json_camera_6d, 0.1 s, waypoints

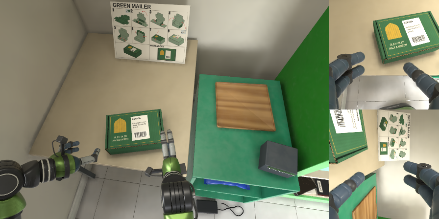R 8 111 698, -12 -72 69, -7 -68 -73, 59, tips 0 -39 145, 12 37 146, -12 38 146. L -270 137 662, 17 -17 97, 98 17 -14, 60, tips 0 39 146, 12 -37 146, -12 -38 147. Base. Camera 859, -4 -49 -87
{"right": {"position": [0.008, 0.111, 0.698], "rotation": [-0.990, 0.137, -0.033, -0.071, -0.684, -0.726], "gripper": 0.059, "thumb": [0.000, -0.039, 0.145], "index": [0.012, 0.037, 0.146], "middle": [-0.012, 0.038, 0.146]}, "left": {"position": [-0.270, 0.137, 0.662], "rotation": [0.139, -0.971, -0.195, 0.976, 0.168, -0.140], "gripper": 0.060, "thumb": [0.000, 0.039, 0.146], "index": [0.012, -0.037, 0.146], "middle": [-0.012, -0.038, 0.147]}, "base": [0.000, 0.000, 0.000]}

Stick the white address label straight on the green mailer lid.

{"right": {"position": [0.009, 0.111, 0.698], "rotation": [-0.990, 0.135, -0.034, -0.069, -0.688, -0.723], "gripper": 0.059, "thumb": [0.000, -0.039, 0.145], "index": [0.012, 0.038, 0.146], "middle": [-0.012, 0.038, 0.146]}, "left": {"position": [-0.271, 0.137, 0.660], "rotation": [0.138, -0.971, -0.196, 0.976, 0.167, -0.141], "gripper": 0.060, "thumb": [0.000, 0.039, 0.146], "index": [0.012, -0.038, 0.146], "middle": [-0.012, -0.038, 0.147]}, "base": [0.000, 0.000, 0.000]}
